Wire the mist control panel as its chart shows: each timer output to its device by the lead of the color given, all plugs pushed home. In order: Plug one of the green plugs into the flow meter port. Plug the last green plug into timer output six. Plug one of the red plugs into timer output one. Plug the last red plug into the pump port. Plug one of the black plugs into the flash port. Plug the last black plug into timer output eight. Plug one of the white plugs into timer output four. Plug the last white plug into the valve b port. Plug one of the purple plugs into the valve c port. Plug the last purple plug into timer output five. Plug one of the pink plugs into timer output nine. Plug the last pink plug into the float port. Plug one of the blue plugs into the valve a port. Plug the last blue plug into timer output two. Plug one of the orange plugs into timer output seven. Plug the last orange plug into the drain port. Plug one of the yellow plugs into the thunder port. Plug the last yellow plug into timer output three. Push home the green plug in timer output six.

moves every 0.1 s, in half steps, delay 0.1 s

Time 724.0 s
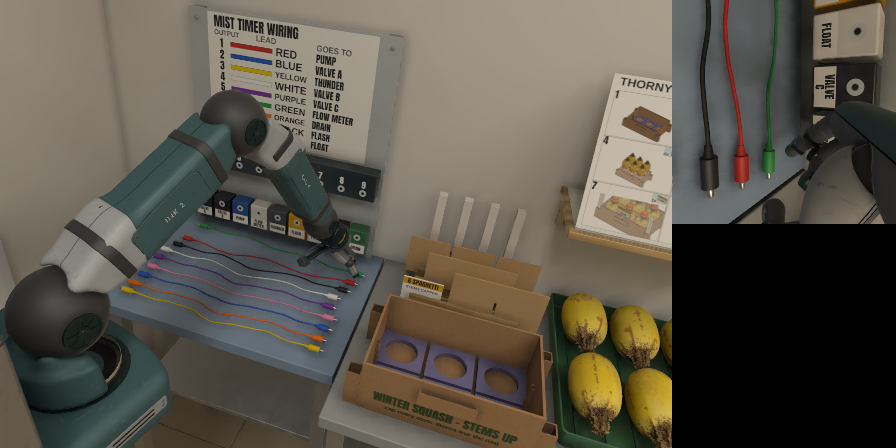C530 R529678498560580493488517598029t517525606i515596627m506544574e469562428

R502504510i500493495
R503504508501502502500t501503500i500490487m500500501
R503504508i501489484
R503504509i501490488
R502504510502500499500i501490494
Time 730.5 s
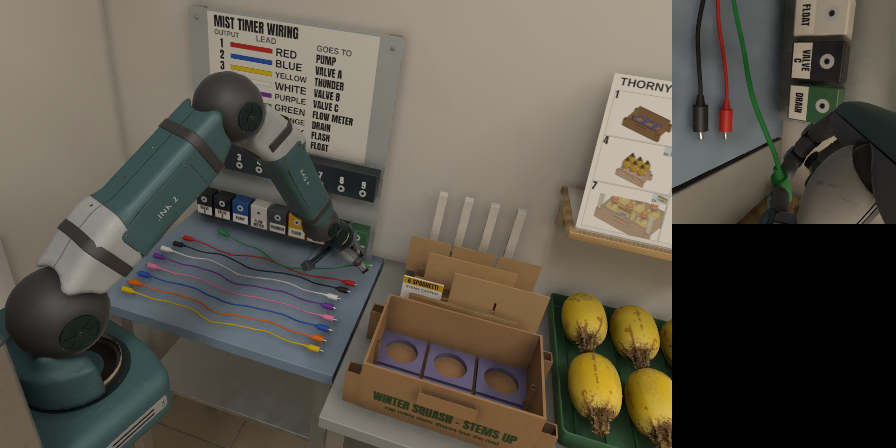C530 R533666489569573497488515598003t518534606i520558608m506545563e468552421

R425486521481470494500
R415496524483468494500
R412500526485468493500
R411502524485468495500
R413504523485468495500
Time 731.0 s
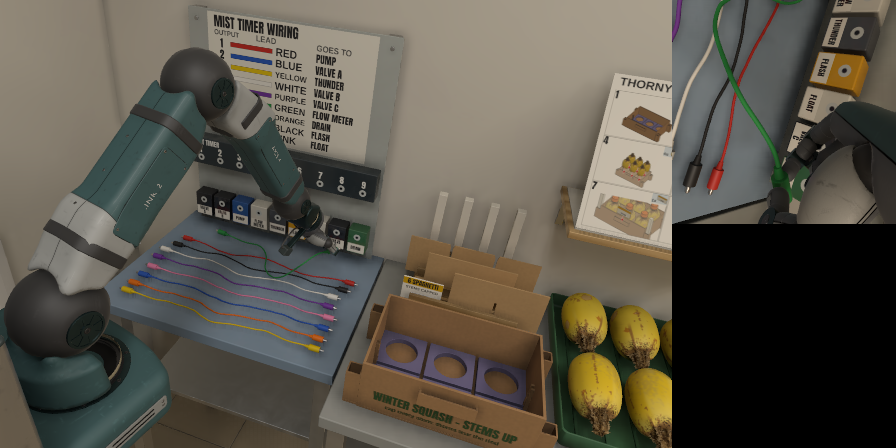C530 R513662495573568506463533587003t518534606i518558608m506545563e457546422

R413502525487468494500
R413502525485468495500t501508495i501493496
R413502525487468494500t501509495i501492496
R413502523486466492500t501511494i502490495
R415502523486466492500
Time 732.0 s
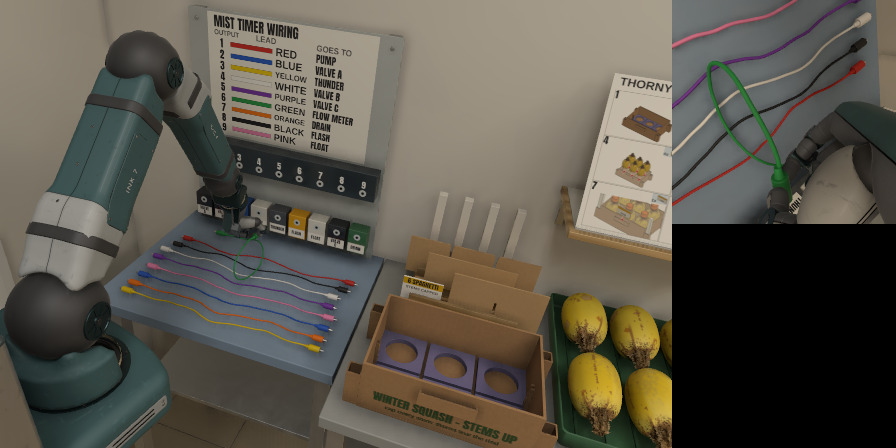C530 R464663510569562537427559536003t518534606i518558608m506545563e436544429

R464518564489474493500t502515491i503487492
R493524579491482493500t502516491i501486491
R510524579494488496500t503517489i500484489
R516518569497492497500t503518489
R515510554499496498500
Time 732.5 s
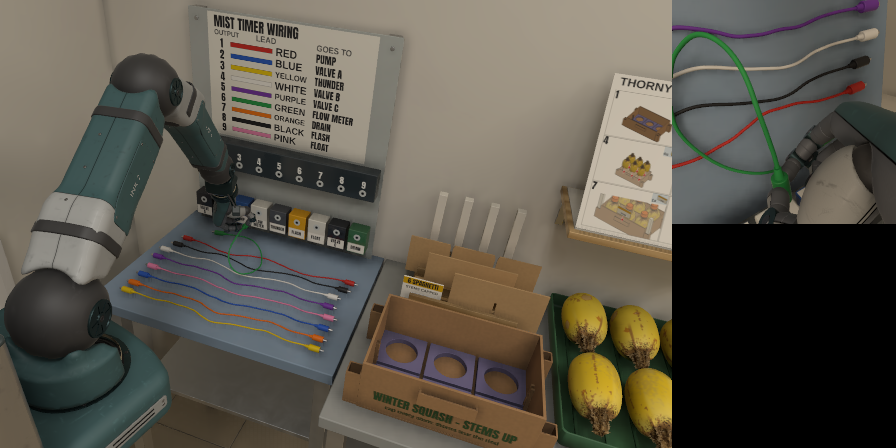C530 R460668529565562545426566517003t518534607i518558608m506545563e436558440

R512504538i503484490
R508500521500500500500
R502500506t502517489i503485490
Rt501513492i501489493m500500499
Rt501509495i501493496
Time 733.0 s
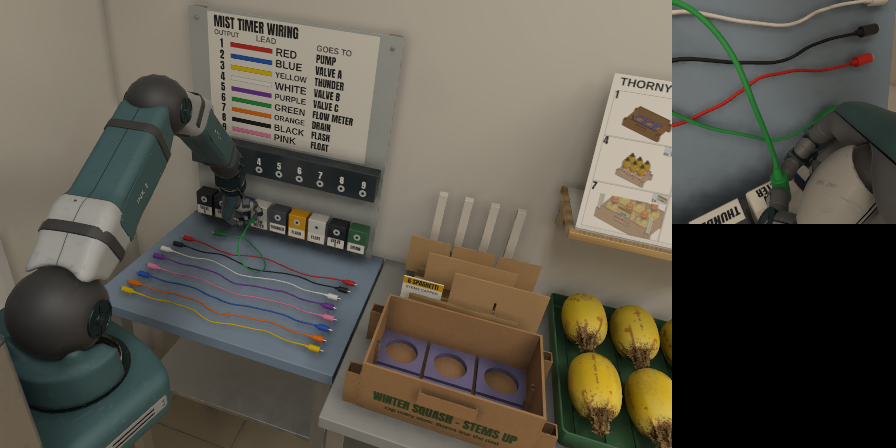C530 R462669536565562545427566515003t518534607i519558608m506545563e437563443

Rt501508495
hold
Rm500500501
R500498506504502501500
R502498512511504500500
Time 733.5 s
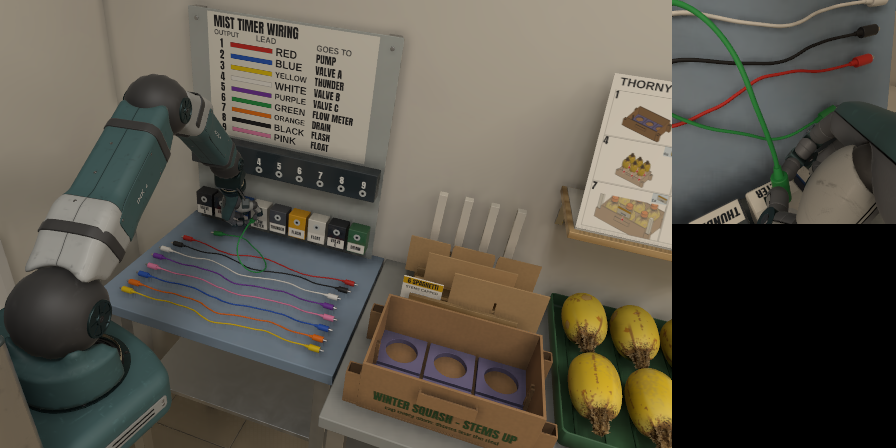C530 R462669536565561545427566516003t518534606i519558608m506545562e437563443

R503498514
R502498512
R503500509
R503500508
R503500508
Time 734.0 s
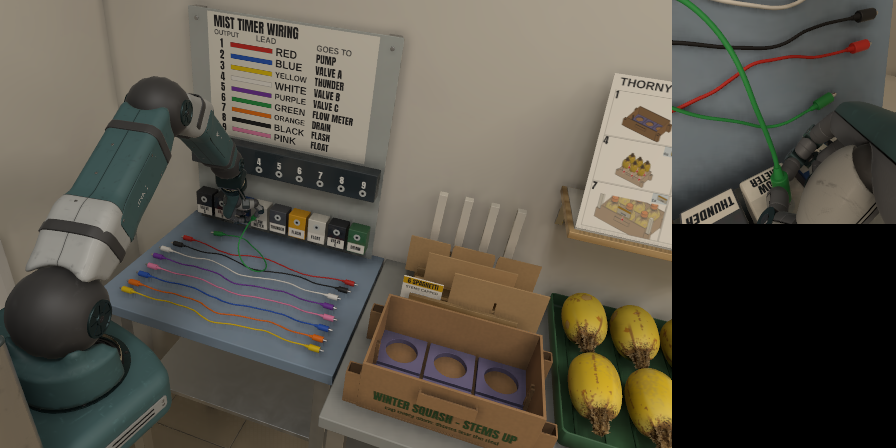C530 R463669540566560546427565520003t519534606i519558608m506545563e437564443

R503500508t500509495i501492496
Rt500511494i501490495
Rt500513493i502489493
Rt501514492i503487492
Rt501516491i503485491
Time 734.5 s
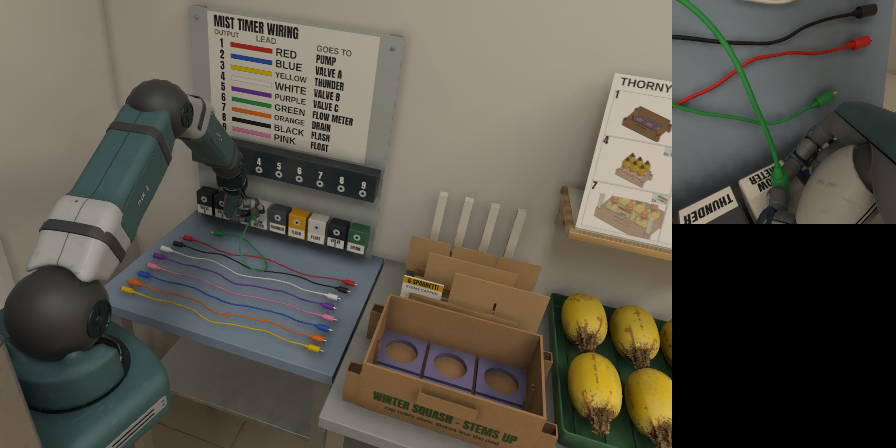C530 R463669540566559546427565520003t519534606i518558608m506545563e437565444

Rt501518490i504484490
R504498505
R505496509
R507496512502502499500
R509496514
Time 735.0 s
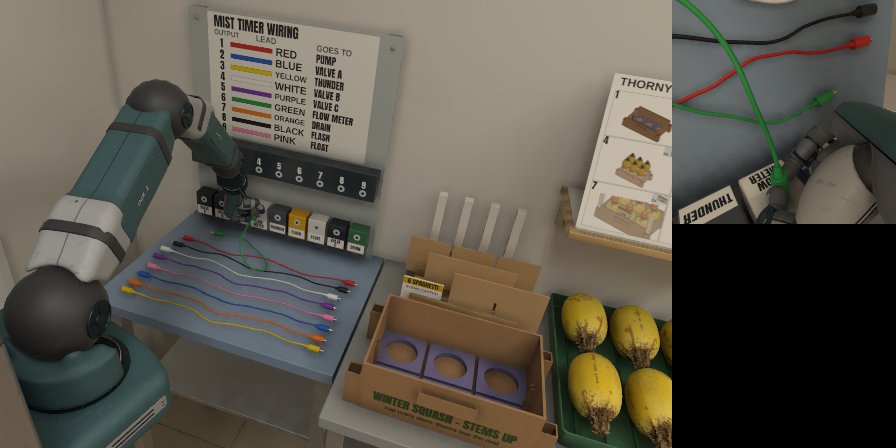C530 R463669541566560546427565519003t519534606i518558608m506545563e437565444

R511494517
R509496520
R509498518
hold
hold
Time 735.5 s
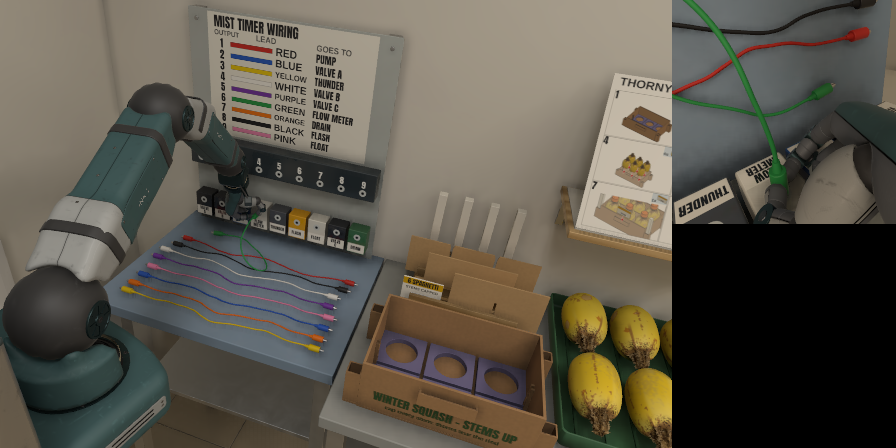C530 R464669543566559546427565520002t521535606i518558608m506545563e437567445

hold
R504498501
R503498497t499513493i503487493
Rt499504498i501495498
Rt501499500i500501500
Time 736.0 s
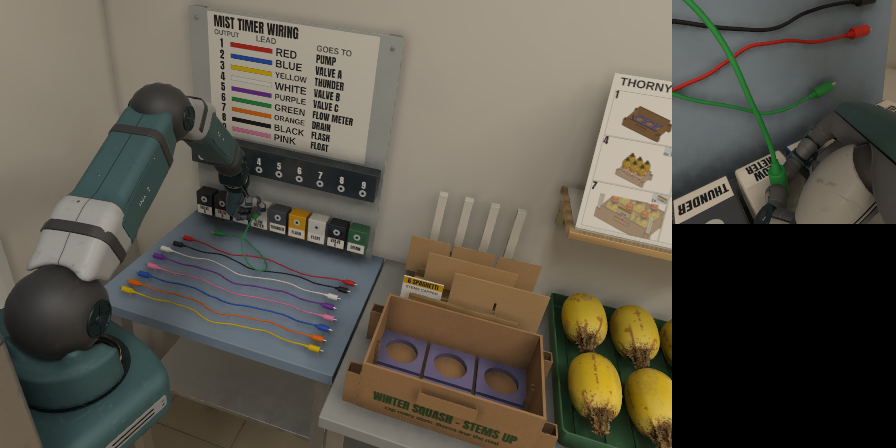C530 R464669543566559547427565521002t520535606i519559608m506545563e437566445

Rt501496500i499503499
Rt501495501
Rt500498500
R499498496
R491494486500500500500
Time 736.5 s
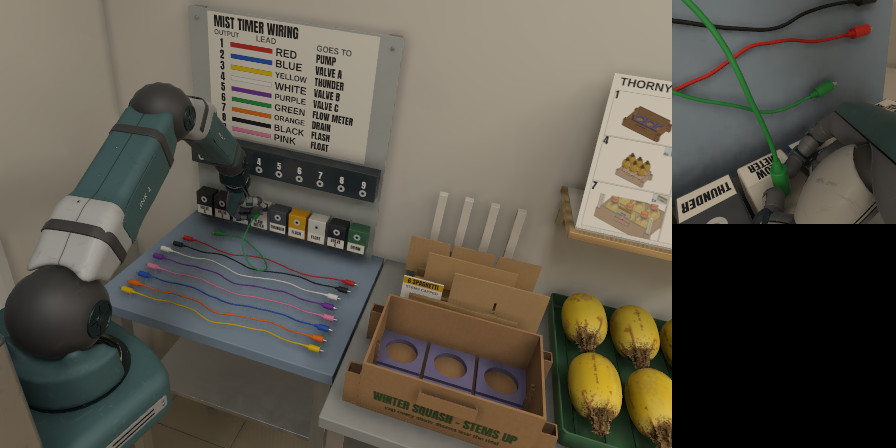C530 R464669543566559546427565521008t521531607i518562608m506545563e438566445

R483488472500498500500
R477474460t499500500i500501500m500499502
R473460450499502503500t498499500m500498506
R473448437500508506500t498499500m500498507
R473440425501510508500t498499500m500499507
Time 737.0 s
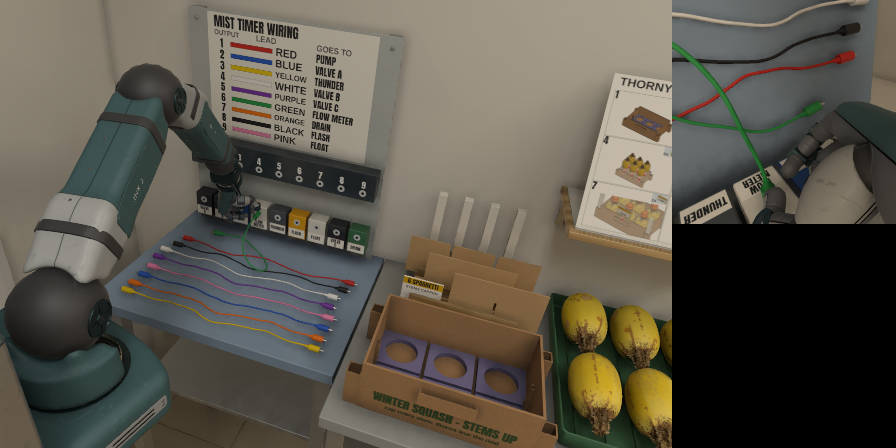C530 R459663534565560547426564520007t520532606i518563608m506544565e435556439

R472436419501510508500m500500505
R475436420501510508500t498494500i499506500m500501504
R475436420499514509500t497483503i497517503
R473440425500518513500t498483511i497524516
R476458445502524516500t499478517i498534516
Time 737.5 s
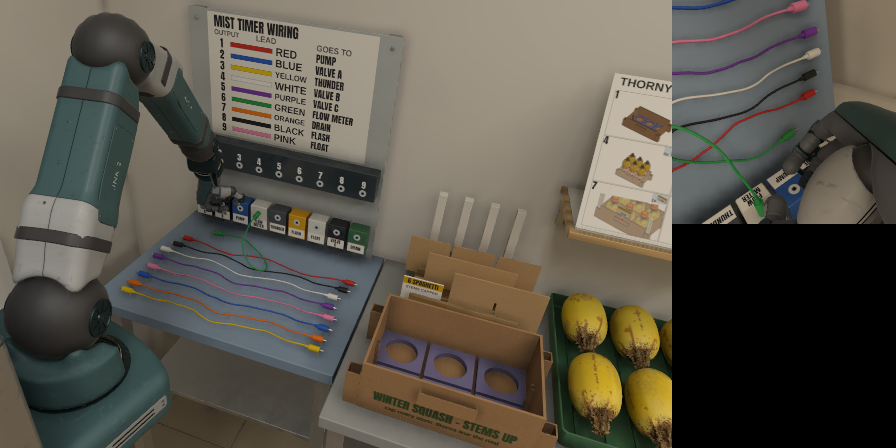C530 R451644511565564540424558531024t516520609i516575611m506544574e430533415

R481478471502528518500t500471512i500526508
R484494491501532521500t501477505
R485502501501532521500t499487499
R486504503503532520500t499496499
R489504504503530520500
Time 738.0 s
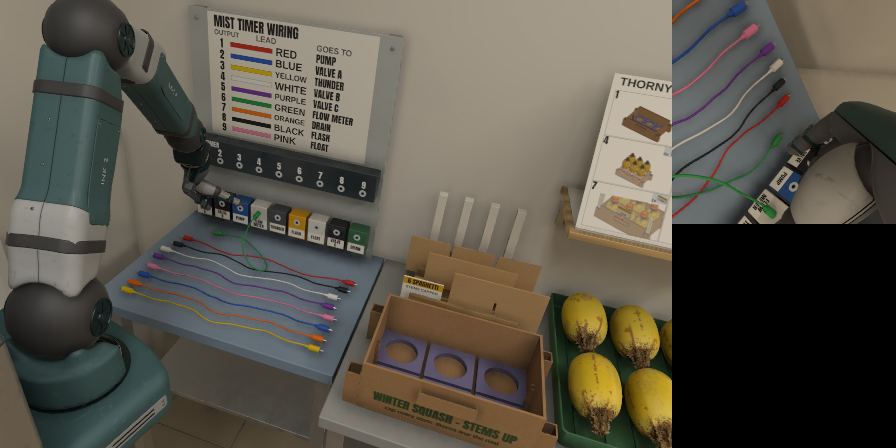C530 R446641505562575524427543553069t516489623i515602625m506544574e429531412

R489506504503530520500
R486506503503530520500
R486506503503530520500
R488506502503532520500
R488506502503532520500
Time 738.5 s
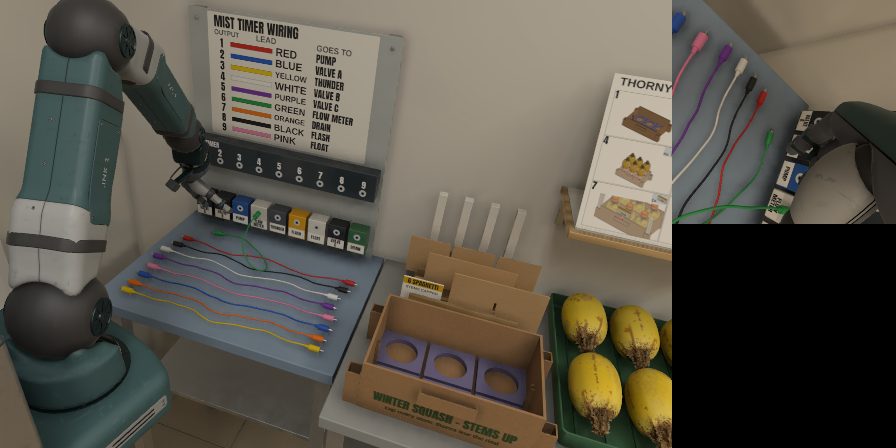C530 R443643505553584511438530572070t515488623i515602625m506544574e429532413

R488504502505530519500
R488504502505530519500
R488504502503530520500
R490506502503530520500
R490506502503530520500
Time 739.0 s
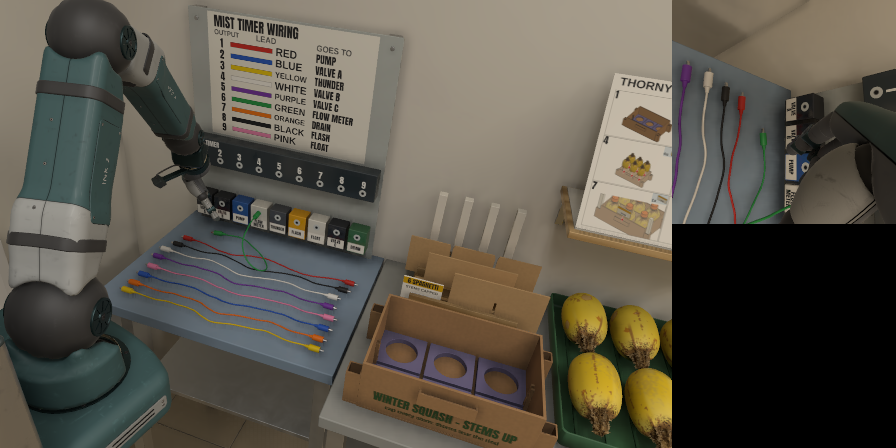C530 R439644505538593500458517589070t515488623i515602625m506544574e428532414

R489506500503530520500
R489506500503530520500
R490506502503530520500
R490506502503530520500
R489506500503532520500
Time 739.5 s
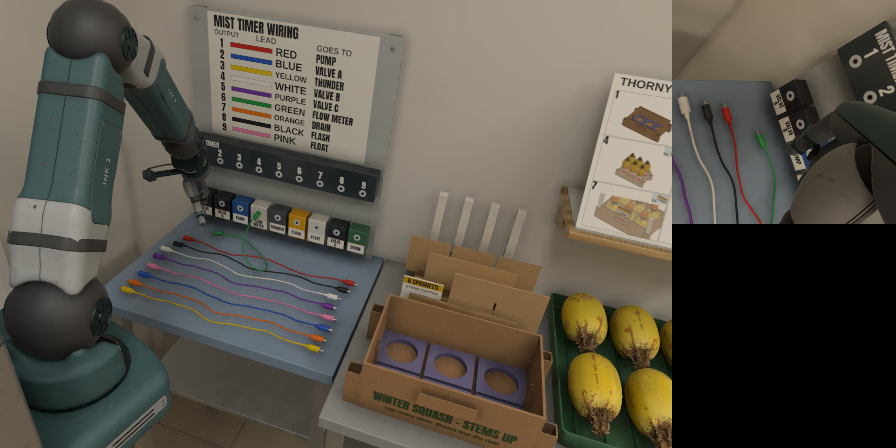C530 R435646505516598494486508599070t515488623i515602625m506544574e428533415

R489506500503532520500
R491508499503530520500
R491508499503530520500
R489506500503530520500
R489506500503530520500
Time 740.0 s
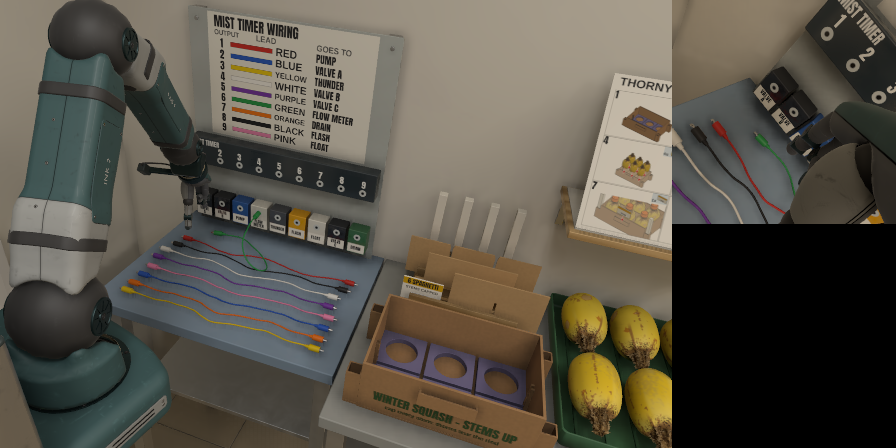C530 R431648505495600495515505599071t515488623i515602625m506544574e428533415

R491508499503530520500
R491508499503530520500
R491508499504530522500
R491508499504530522500
R489506500504530522500
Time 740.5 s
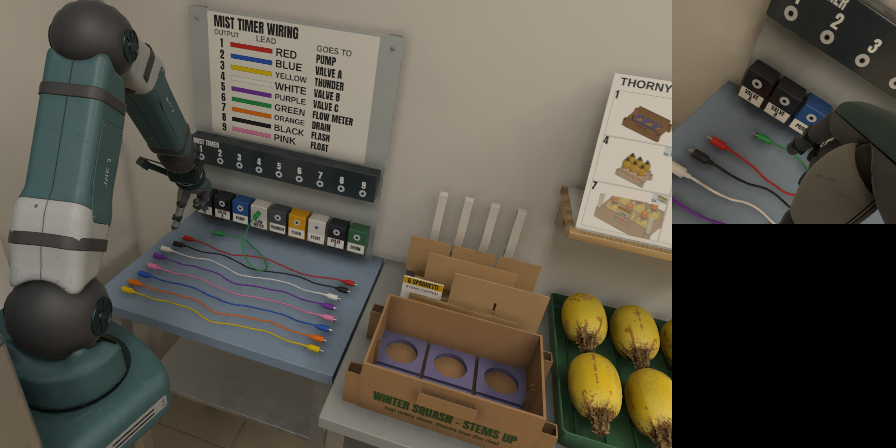C530 R428650505476597502539508592071t515488623i515602625m506544574e428533416

R489508500504530522500
R492512503503530520500
R496520512501528521500
R503534533502528518500
R513548553502526516500
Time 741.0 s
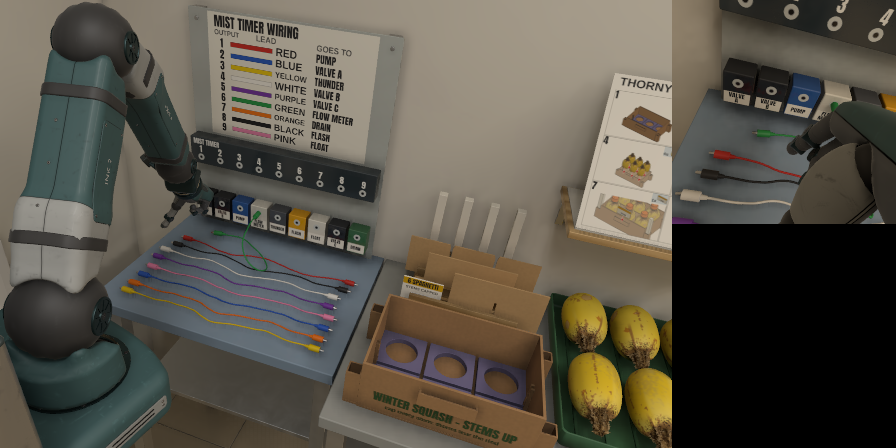C530 R425654508458589515563517576071t515488623i515603625m506544574e428537421

R522556566503522514500
R528558571503518509500
R528558571503516508500
R526554565503516508500
R520540550502512506500
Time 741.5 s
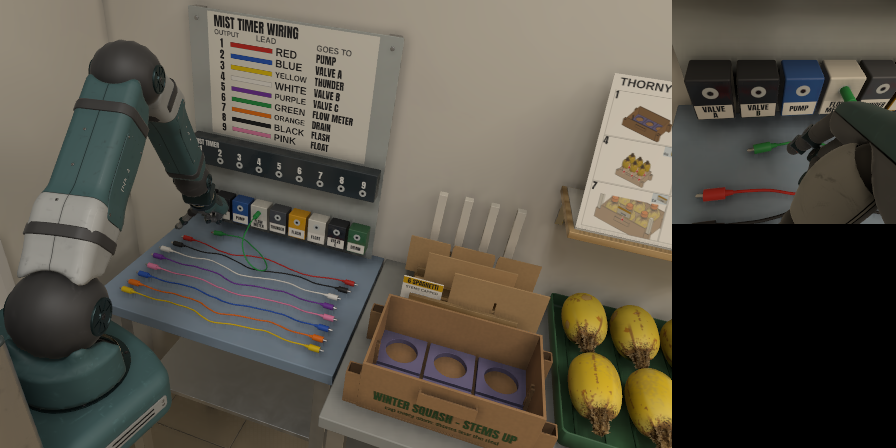C530 R430670527452584525574524563071t515488623i515603625m506544574e431554438

R516526532501508504500
R510512516
hold
hold
hold
